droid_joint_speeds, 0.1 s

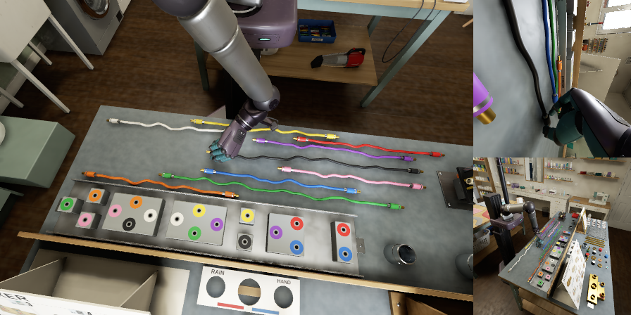R joints 10 71 31 120 51 -85 -76, 451 -31 877, 2 -75 -67, 100 2 0, 12, tips 15 27 125, 15 65 125, 6 44 75, -10 40 66, -21 39 60. Torso joints 803. Base. Camera 747 74 1506, -41 -4 -91, -12 99 1

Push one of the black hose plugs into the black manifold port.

[0.01, 0.01, -0.02, -0.01, -0.02, 0.02, 0.01, 0.87, 0.000, 0.000, 0.000, 0.000, 0.000, 0.000, 0.000, 0.000, 0.000, 0.000, 0.000, 0.000, 0.000, 0.000, 0.000, 0.000, 0.000, 0.000, 0.00]
